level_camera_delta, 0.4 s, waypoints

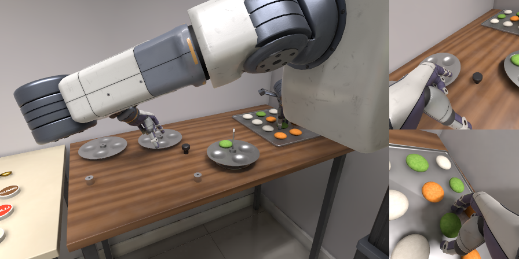R 410 460 1043, 0 100 0, 58 0 82, 66, tips 15 6 124, 24 87 126, 7 87 125, -10 40 66, -21 39 60. L -140 381 773, 45 89 -2, -4 0 -100, 72, tips 15 12 123, 15 -106 124, 6 -43 74, -10 -41 66, -21 -39 59. Base. Camera 484, -1 42 91, 100 3 0

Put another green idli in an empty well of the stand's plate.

R500499500500500500481t500513501i500489500m500488500r500500499l499500499 L500500500500500500501t500500501i500500500m500500501l500500500 B500500500
